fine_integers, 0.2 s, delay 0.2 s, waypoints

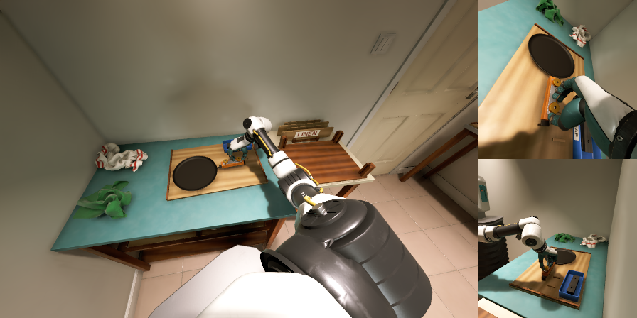R 509 -408 875, -1 -1 -100, 64 77 -1, 32, tips 15 23 124, 24 70 125, 7 70 125, -10 40 66, -22 39 59. Base. Head -38 47. Camera 60 -55 1493, 53 -42 -74, -62 -79 1
50940,-40829,87455,-10662,-29500,150,3162,1517,2323,12397,2408,6980,12482,664,6991,12510,-984,4023,6629,-2155,3901,5927,0,0,0,-6672,8166

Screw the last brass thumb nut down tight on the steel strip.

51145,-40610,87347,-3258,-31229,-12,2628,1536,2910,12298,2289,6815,12483,663,6665,12395,-984,4023,6529,-2130,3904,5932,-17,-33,0,-6649,8162
